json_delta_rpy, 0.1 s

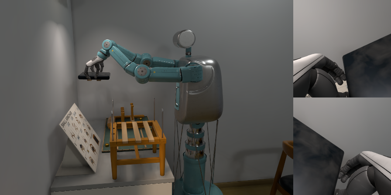R 707 -79 1185, 2 6 -100, 100 -6 2, 23, tips 12 30 124, 21 68 125, 7 68 125. L 688 141 1185, 7 -19 -98, -92 -40 2, 24, tips 10 -30 123, 21 -70 126, 6 -68 125. Base. Camera 303 1651 1387, 3 -98 -22, -100 -3 -1

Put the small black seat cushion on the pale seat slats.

{"right": {"grip": 0.28}, "left": {"grip": 0.28}, "base": {"forward": -7.4, "left": 18.1, "turn_left": -0.1}}
